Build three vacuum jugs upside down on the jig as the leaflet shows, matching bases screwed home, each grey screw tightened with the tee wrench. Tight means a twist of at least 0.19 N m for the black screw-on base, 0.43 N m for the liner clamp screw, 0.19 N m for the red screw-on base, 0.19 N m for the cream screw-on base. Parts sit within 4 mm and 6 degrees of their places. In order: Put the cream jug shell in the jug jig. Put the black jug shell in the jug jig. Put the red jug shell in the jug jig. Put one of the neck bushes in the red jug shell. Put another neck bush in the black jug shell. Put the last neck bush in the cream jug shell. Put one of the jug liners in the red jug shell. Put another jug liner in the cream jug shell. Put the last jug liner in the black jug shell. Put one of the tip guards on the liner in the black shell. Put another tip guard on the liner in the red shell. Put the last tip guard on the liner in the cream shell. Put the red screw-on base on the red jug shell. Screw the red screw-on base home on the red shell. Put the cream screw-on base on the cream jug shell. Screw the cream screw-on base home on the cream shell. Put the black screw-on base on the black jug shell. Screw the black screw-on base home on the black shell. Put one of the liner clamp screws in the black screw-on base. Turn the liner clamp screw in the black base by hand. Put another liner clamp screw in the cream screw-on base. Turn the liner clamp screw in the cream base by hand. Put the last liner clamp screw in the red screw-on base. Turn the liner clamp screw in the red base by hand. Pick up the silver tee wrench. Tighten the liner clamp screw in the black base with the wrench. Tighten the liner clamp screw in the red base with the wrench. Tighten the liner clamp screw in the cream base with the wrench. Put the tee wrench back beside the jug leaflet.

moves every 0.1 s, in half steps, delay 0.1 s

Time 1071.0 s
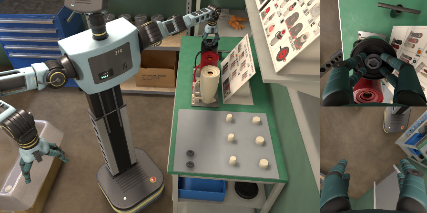C546 R394696375500600500581500559111t519434631i519566631m481566631r481434631e334649422 L572753639500600500599500512029t518523631i519478631m481477631r481523631e514691589

L497500500500360500500t500496500i500505500m500505500r500495500
L498502499500398500500
L497502500500440500500t500496500i500505500m500505500r500495500
L498502499500474500500t500496500i500505500m500505500r500495500
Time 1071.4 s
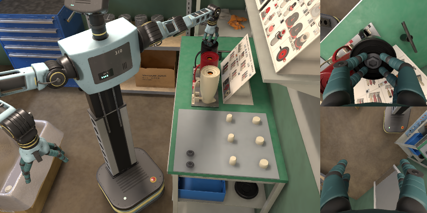C546 R394696375500600500581500559111t519434631i519566631m481566631r481434631e334649422 L572753639500600500564500577023t518520631i519481631m481480631r481520631e515692588

L497502500500496500500t500496500i500505500m500505500r500495500
L498502499500540500500t500496500i500505500m500506500r500495500
L499502502500588500500t500496500i500505500m500506500r500495500
L499502502500626500500t500500501i500500499m500506500r500500499
